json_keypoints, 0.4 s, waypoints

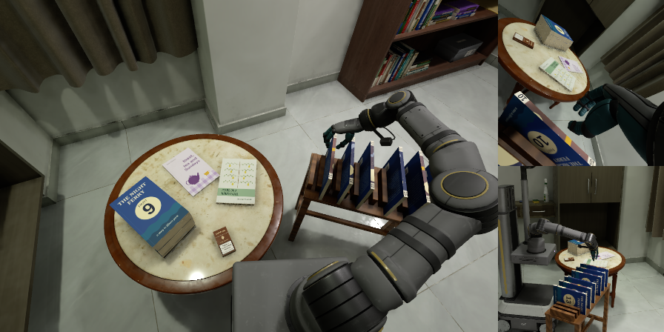R 516 -146 657, 3 11 -99, 32 94 11, 18, tips 13 24 104, 20 54 105, 6 55 105. Base. Camera 15 152 1233, 60 -3 -80, -5 -100 0
{"arm": {"points": [512.5, -158.9, 776.1, 510.1, -164.3, 654.8, 522.2, -128.3, 658.9], "thumb": [12.7, 23.9, 104.1], "index": [20.3, 54.3, 105.1], "middle": [5.5, 55.2, 105.0]}, "base": [0.0, 0.0, 0.000]}

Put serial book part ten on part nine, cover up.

{"arm": {"points": [512.5, -156.5, 777.3, 509.7, -163.1, 656.0, 521.6, -126.7, 659.8], "thumb": [12.8, 23.6, 104.2], "index": [20.3, 55.0, 105.1], "middle": [5.5, 55.5, 105.0]}, "base": [2.4, -4.8, -0.014]}
